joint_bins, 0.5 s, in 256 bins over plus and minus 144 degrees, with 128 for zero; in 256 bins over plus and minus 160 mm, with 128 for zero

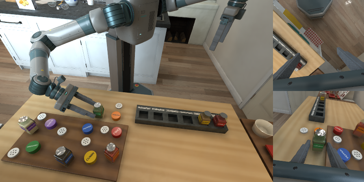R joints 115 137 -120 107 -55 61 -78, 283 -589 46, 68 50 -54, 59 -81 0, 57. L joints 112 12 -90 86 -69 96 -105, 586 -17 318, 0 0 -100, 0 100 0, 128. Torso joints 618. Base. Camera 704 -799 593, -45 58 -68, 75 65 5

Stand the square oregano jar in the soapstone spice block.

110 117 140 139 106 128 158 113 128 128 128 128 128 128 128 255 128 128 128 128
